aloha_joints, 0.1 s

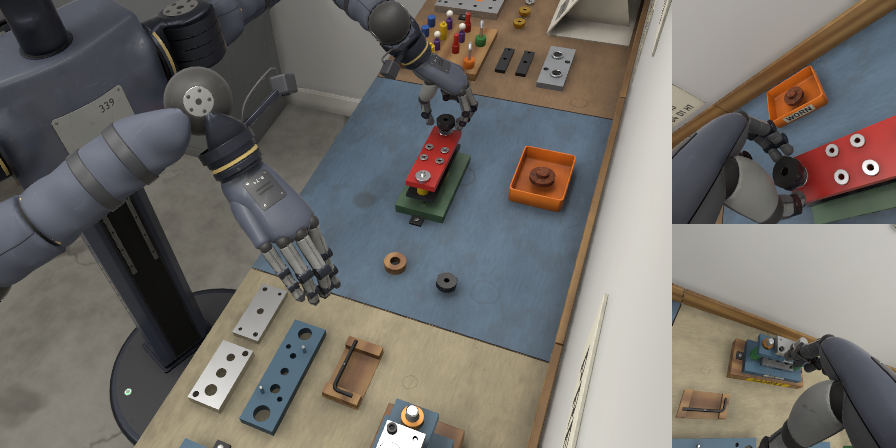R joints 103 10 -76 85 -114 97 -110, 573 37 313, 0 0 -100, 100 0 0, 96, tips 15 -12 123, 21 106 124, 4 106 125, -13 107 122, -28 104 102. L joints 97 108 -99 121 58 -65 54, 391 534 118, 0 0 -100, -84 -54 0, 40, tips 15 -19 125, 24 -74 125, 6 -74 125, -10 -41 65, -22 -40 58. Torso joints 712. Camera 1002 -218 915, -54 40 -74, 68 73 -10
[1.695, 1.879, -1.732, 2.119, 1.011, -1.133, 0.939, 0.42, 0.015, -0.019, 0.125, 0.024, -0.074, 0.125, 0.006, -0.074, 0.125, -0.010, -0.041, 0.065, -0.022, -0.040, 0.058, 1.801, 0.174, -1.323, 1.478, -1.998, 1.689, -1.915, 1.00, 0.015, -0.012, 0.123, 0.021, 0.106, 0.124, 0.004, 0.106, 0.125, -0.013, 0.107, 0.122, -0.028, 0.104, 0.102, 0.712]

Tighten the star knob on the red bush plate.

[1.666, 1.751, -1.725, 2.138, 0.883, -1.435, 1.460, 0.41, 0.015, -0.019, 0.125, 0.024, -0.074, 0.125, 0.006, -0.074, 0.125, -0.010, -0.040, 0.066, -0.022, -0.040, 0.058, 1.799, 0.174, -1.324, 1.476, -1.998, 1.688, -1.916, 1.00, 0.015, -0.012, 0.123, 0.021, 0.106, 0.124, 0.004, 0.106, 0.125, -0.013, 0.107, 0.122, -0.028, 0.104, 0.102, 0.712]
